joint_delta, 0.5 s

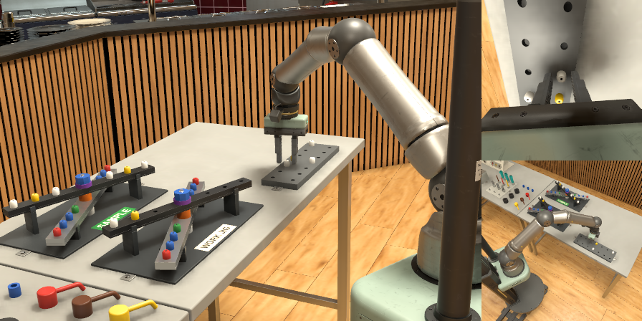R joints 0 46 -14 73 12 62 36, 665 -95 836, 0 0 -100, 79 61 0, 30. Torso joints 409. Base. Camera -646 965 1422, 78 -54 -33, -58 -81 -4

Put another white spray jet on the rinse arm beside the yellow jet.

R501504501503501492499470 B500500500
